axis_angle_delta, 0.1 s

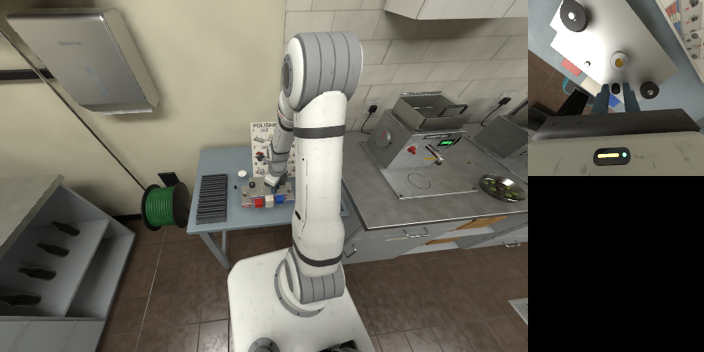R 438 -27 966, 0 0 -100, 66 -75 0, 23. Base. Camera -2 132 1620, 62 -15 -77, -23 -97 0

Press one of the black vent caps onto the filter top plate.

position: 0.0 0.0 0.0; rotation: -0.26 -0.91 -0.32 0.2; gripper: 2.4
base: 0.0 0.0 0.0
